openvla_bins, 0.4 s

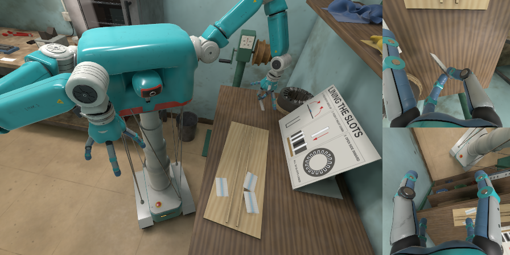R -210 64 521, -3 70 71, 95 -19 24, 126, tips 0 -73 123, 72 0 123, 0 72 123, -72 0 123. L 377 -160 995, -10 61 79, -91 27 -33, 3, tips 0 11 124, 98 0 106, 0 -6 122, -99 0 106. Base. Camera 1605, 3 -71 -71

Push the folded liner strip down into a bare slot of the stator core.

128 128 128 128 128 128 255 128 128 128 128 128 128 128 128 128 128 128 128 156 104 147 136 63 64 0 128 129 126 128 128 128 128 131 128 128 128 128 128 128 128
